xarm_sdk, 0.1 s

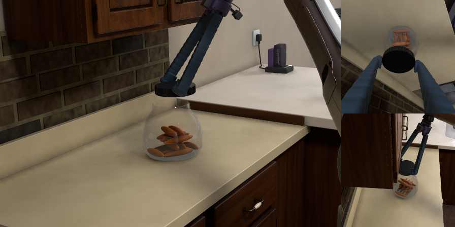R 227 -884 1145, 54 2 -84, -3 100 0, 132. Camera 618 869 1507, -20 -95 -25, -98 22 -3
arm.set_servo_cartesian([227.0, -884.2, 1144.8, -179.9, 32.4, -178.1])
arm.set_gripper_position(589)

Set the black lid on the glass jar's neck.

arm.set_servo_cartesian([244.5, -878.6, 1143.5, -180.1, 33.0, -176.8])
arm.set_gripper_position(546)
